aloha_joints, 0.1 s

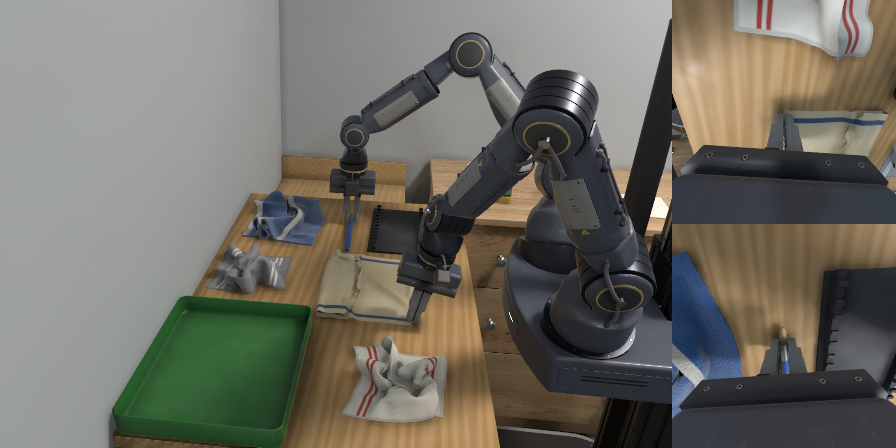R joints 2 42 -6 84 -20 53 -88, 538 -275 21, 0 0 -100, -100 -5 0, 12. L joints -2 29 18 129 -65 35 -17, 375 125 19, 21 0 -98, 98 -1 21, 2. Torso joints 485. Base. Camera 418 1105 706, 10 -88 -46, -99 -13 2
[-0.037, 0.501, 0.319, 2.256, -1.126, 0.611, -0.296, 0.02, 0.035, 0.727, -0.113, 1.468, -0.342, 0.931, -1.531, 0.11, 0.485, 0.000, 0.000, 0.000]

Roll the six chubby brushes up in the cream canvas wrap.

[-0.037, 0.500, 0.319, 2.256, -1.126, 0.610, -0.295, 0.00, 0.043, 0.699, -0.110, 1.461, -0.340, 0.961, -1.550, 0.06, 0.485, 0.000, 0.000, 0.000]
